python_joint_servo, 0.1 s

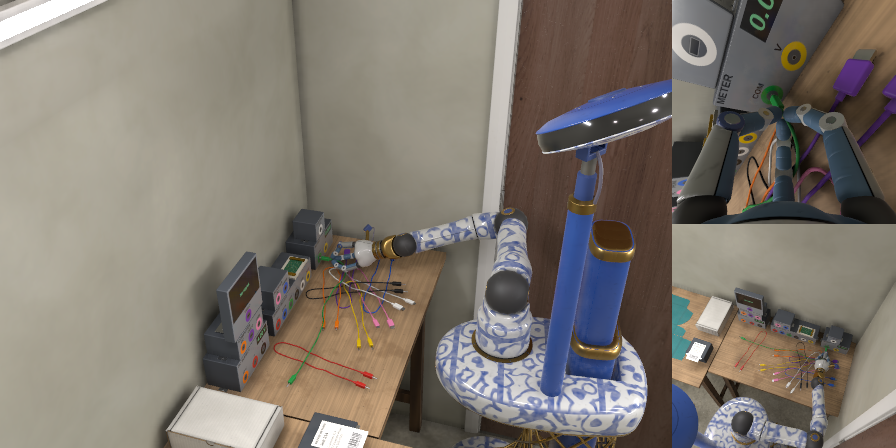R joints 97 90 73 106 20 -16 71, 593 -348 867, 92 -10 -39, -38 5 -92, 4, tips 0 -11 144, 8 4 144, -9 4 144. Torso joints 508. Base. Camera 140 1453 2189, 20 -82 -54, -98 -21 -4
arm.servo_j([1.697, 1.562, 1.269, 1.854, 0.351, -0.281, 1.241])
arm.gripper.move(0.004)
arm.move_thumb(0.000, -0.011, 0.144)
arm.move_index(0.008, 0.004, 0.144)
arm.move_middle(-0.009, 0.004, 0.144)
torso.move(0.508)
base.move(0.000, 0.000, 0.000)

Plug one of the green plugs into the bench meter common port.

arm.servo_j([1.695, 1.563, 1.269, 1.852, 0.351, -0.280, 1.241])
arm.gripper.move(0.002)
arm.move_thumb(0.000, -0.010, 0.147)
arm.move_index(0.011, 0.006, 0.146)
arm.move_middle(-0.011, 0.007, 0.147)
